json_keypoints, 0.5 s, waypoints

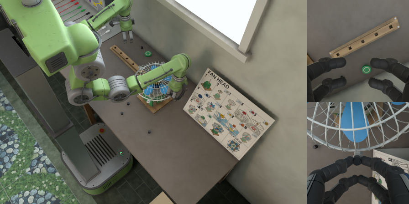R 434 -351 191, -3 -2 -100, 100 -1 -3, 9, tips 19 -13 146, 18 12 147, -18 5 144, -18 -6 144. L 484 125 221, 0 0 -100, 49 87 0, 36, tips 19 26 130, 18 -26 131, -18 -26 131, -18 26 131. Base. Camera -165 -854 1350, 35 40 -84, 75 -66 0
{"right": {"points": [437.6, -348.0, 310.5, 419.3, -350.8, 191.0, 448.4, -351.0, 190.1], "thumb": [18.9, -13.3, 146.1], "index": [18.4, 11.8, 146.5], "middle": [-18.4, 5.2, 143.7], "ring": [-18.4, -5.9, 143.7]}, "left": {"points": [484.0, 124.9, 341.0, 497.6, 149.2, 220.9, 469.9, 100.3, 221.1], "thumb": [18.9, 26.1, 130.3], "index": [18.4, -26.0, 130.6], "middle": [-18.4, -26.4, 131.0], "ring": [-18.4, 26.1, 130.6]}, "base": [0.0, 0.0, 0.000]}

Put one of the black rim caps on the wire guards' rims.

{"right": {"points": [437.7, -347.7, 310.2, 418.4, -350.6, 190.8, 449.5, -350.9, 189.8], "thumb": [19.0, -14.4, 146.2], "index": [18.4, 12.9, 146.5], "middle": [-18.4, 11.1, 143.5], "ring": [-18.4, -11.4, 143.4]}, "left": {"points": [484.1, 125.0, 340.8, 497.6, 149.0, 220.8, 470.2, 100.6, 220.9], "thumb": [18.9, 26.1, 129.8], "index": [18.4, -26.1, 130.5], "middle": [-18.4, -26.5, 130.9], "ring": [-18.4, 26.2, 130.5]}, "base": [-0.1, 0.0, 0.000]}
